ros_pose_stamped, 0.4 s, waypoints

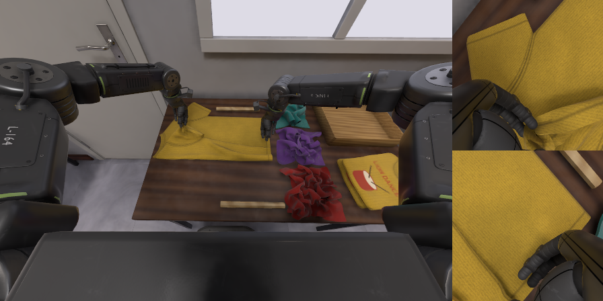R 494 -159 820, -60 -2 -80, 80 2 -60, 22, tips 12 22 104, 18 57 105, 3 57 105, -10 57 102, -24 58 92. L 560 187 825, -57 7 -82, -81 9 58, 22, tips 13 -22 105, 18 -57 105, 3 -57 105, -11 -57 102, -23 -58 91. Base. Head 0 58. Camera 124 0 1311, 53 0 -85, 0 -100 0
right_pose: {position: {x: 0.4935, y: -0.1588, z: 0.8201}, orientation: {x: -0.661, y: -0.681, z: 0.224, w: 0.219}}
right_gripper: {position: 0.0220}
right_thumb: {thumb_x: 0.0125, thumb_y: 0.0223, thumb_z: 0.1041}
right_index: {index_x: 0.0175, index_y: 0.0567, index_z: 0.1050}
right_middle: {middle_x: 0.0033, middle_y: 0.0572, middle_z: 0.1049}
right_ring: {ring_x: -0.0102, ring_y: 0.0567, ring_z: 0.1024}
right_little: {little_x: -0.0235, little_y: 0.0585, little_z: 0.0916}
left_pose: {position: {x: 0.5596, y: 0.1867, z: 0.8245}, orientation: {x: 0.636, y: -0.710, z: -0.229, w: 0.200}}
left_gripper: {position: 0.0224}
left_thumb: {thumb_x: 0.0131, thumb_y: -0.0220, thumb_z: 0.1046}
left_index: {index_x: 0.0177, index_y: -0.0569, index_z: 0.1054}
left_middle: {middle_x: 0.0034, middle_y: -0.0571, middle_z: 0.1053}
left_ring: {ring_x: -0.0107, ring_y: -0.0566, ring_z: 0.1017}
left_little: {little_x: -0.0229, little_y: -0.0584, little_z: 0.0913}
base: {forward: 0.0000, left: 0.0000, turn_left: 0.000}
head: {pan: 0.002, tilt: 1.011}

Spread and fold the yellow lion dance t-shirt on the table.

right_pose: {position: {x: 0.4972, y: -0.1579, z: 0.8263}, orientation: {x: -0.669, y: -0.688, z: 0.200, w: 0.195}}
right_thumb: {thumb_x: 0.0124, thumb_y: 0.0224, thumb_z: 0.1041}
right_index: {index_x: 0.0177, index_y: 0.0575, index_z: 0.1046}
right_middle: {middle_x: 0.0033, middle_y: 0.0571, middle_z: 0.1049}
right_ring: {ring_x: -0.0101, ring_y: 0.0568, ring_z: 0.1025}
right_little: {little_x: -0.0236, little_y: 0.0581, little_z: 0.0919}
left_pose: {position: {x: 0.5647, y: 0.1866, z: 0.8319}, orientation: {x: 0.641, y: -0.716, z: -0.208, w: 0.182}}
left_thumb: {thumb_x: 0.0130, thumb_y: -0.0215, thumb_z: 0.1043}
left_index: {index_x: 0.0180, index_y: -0.0563, index_z: 0.1052}
left_middle: {middle_x: 0.0034, middle_y: -0.0569, middle_z: 0.1053}
left_little: {little_x: -0.0231, little_y: -0.0581, little_z: 0.0915}
base: {forward: 0.0002, left: 0.0000, turn_left: 0.000}
head: {pan: 0.003, tilt: 1.010}
